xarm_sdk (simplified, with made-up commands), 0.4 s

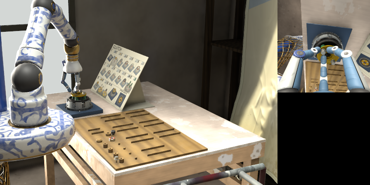R 254 483 111, 0 1 -100, 100 -9 0, 20, tips 0 -18 146, 15 9 146, -16 9 147. Base. Camera 144 -1590 708, 20 94 -29, 98 -21 1
arm.set_servo_cartesian([254.4, 483.1, 110.6, 179.8, -0.9, 84.6])
arm.set_gripper_position(119)
arm.move_thumb(0.0, -18.0, 146.5)
arm.move_index(15.1, 8.8, 146.4)
arm.move_middle(-16.1, 8.9, 146.6)
base.move(0.0, 0.0, 0.0)

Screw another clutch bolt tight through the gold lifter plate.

arm.set_servo_cartesian([254.0, 482.2, 110.7, 179.9, -0.7, 134.8])
arm.set_gripper_position(120)
arm.move_thumb(0.0, -18.1, 146.5)
arm.move_index(15.4, 8.9, 146.5)
arm.move_middle(-16.0, 8.9, 146.7)
base.move(-0.1, 0.0, 0.0)
